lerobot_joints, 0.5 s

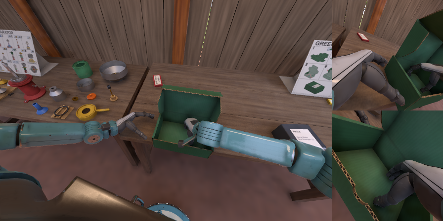R joints 72 17 -96 100 27 -66 71, 469 28 798, 1 0 -100, 90 43 1, 70, tips 18 6 125, 21 93 125, 4 89 126. L joints 24 71 -63 109 57 17 74, 426 212 841, 14 -92 -35, -99 -16 2, 96, tips 15 13 123, 21 -106 124, 4 -106 126. Torso joints 282. Base. Head 20 50. Camera 150 26 1333, 61 22 -77, 34 -94 0
{"right_j1.pos": 72.3, "right_j2.pos": 17.2, "right_j3.pos": -96.4, "right_j4.pos": 100.2, "right_j5.pos": 26.9, "right_j6.pos": -65.8, "right_j7.pos": 71.3, "right_grip.pos": 73, "right_thumb_x.pos": 18.3, "right_thumb_y.pos": 6.2, "right_thumb_z.pos": 125.1, "right_index_x.pos": 21.4, "right_index_y.pos": 93.2, "right_index_z.pos": 125.0, "right_middle_x.pos": 4.0, "right_middle_y.pos": 89.0, "right_middle_z.pos": 126.1, "left_j1.pos": 24.1, "left_j2.pos": 71.0, "left_j3.pos": -63.0, "left_j4.pos": 108.6, "left_j5.pos": 56.7, "left_j6.pos": 16.6, "left_j7.pos": 73.7, "left_grip.pos": 100, "left_thumb_x.pos": 15.1, "left_thumb_y.pos": 12.6, "left_thumb_z.pos": 122.9, "left_index_x.pos": 21.2, "left_index_y.pos": -105.9, "left_index_z.pos": 124.1, "left_middle_x.pos": 4.3, "left_middle_y.pos": -106.3, "left_middle_z.pos": 125.6, "t1.pos": 282.2, "forward.pos": 0.0, "left.pos": 0.0, "turn_left.pos": 0.0, "pan.pos": 19.9, "tilt.pos": 49.9}

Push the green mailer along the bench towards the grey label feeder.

{"right_j1.pos": 73.8, "right_j2.pos": 18.5, "right_j3.pos": -95.0, "right_j4.pos": 97.5, "right_j5.pos": 30.6, "right_j6.pos": -63.1, "right_j7.pos": 67.6, "right_grip.pos": 80, "right_thumb_x.pos": 15.3, "right_thumb_y.pos": 0.5, "right_thumb_z.pos": 124.4, "right_index_x.pos": 21.4, "right_index_y.pos": 93.2, "right_index_z.pos": 124.9, "right_middle_x.pos": 4.1, "right_middle_y.pos": 92.9, "right_middle_z.pos": 125.2, "left_j1.pos": 29.4, "left_j2.pos": 61.6, "left_j3.pos": -64.4, "left_j4.pos": 102.3, "left_j5.pos": 51.9, "left_j6.pos": 11.2, "left_j7.pos": 75.2, "left_grip.pos": 100, "left_thumb_x.pos": 14.9, "left_thumb_y.pos": 11.9, "left_thumb_z.pos": 122.8, "left_index_x.pos": 21.4, "left_index_y.pos": -105.7, "left_index_z.pos": 123.8, "left_middle_x.pos": 4.0, "left_middle_y.pos": -105.9, "left_middle_z.pos": 125.3, "t1.pos": 281.7, "forward.pos": -0.1, "left.pos": -0.1, "turn_left.pos": 0.0, "pan.pos": 19.8, "tilt.pos": 49.9}
